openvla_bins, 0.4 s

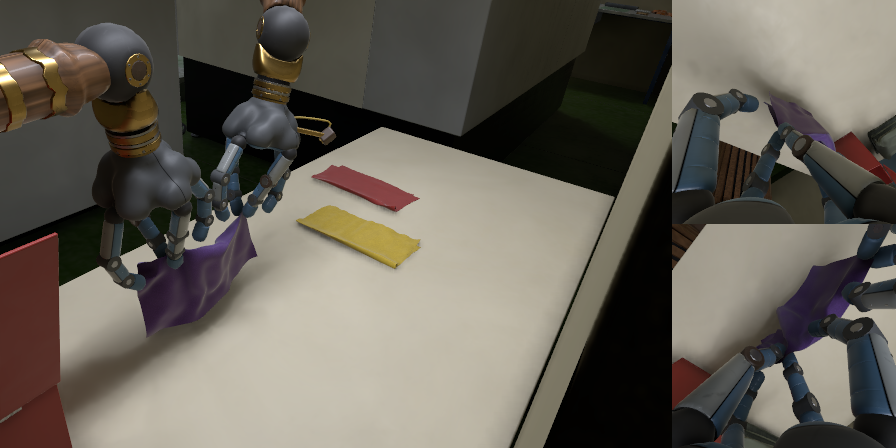R -239 43 743, 1 77 64, 83 35 -43, 0, tips 0 -10 181, 58 0 179, 1 7 183, -58 0 179. L -149 -30 877, -24 94 26, 85 33 -40, 0, tips 0 2 180, 60 0 179, -4 -14 183, -60 0 179. Base. Camera 598, 9 -86 -50

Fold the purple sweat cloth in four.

118 130 136 128 128 128 0 128 128 128 128 128 128 128 128 128 128 128 128 117 130 136 129 128 127 1 128 128 128 128 128 128 128 128 128 128 128 128 128 128 128
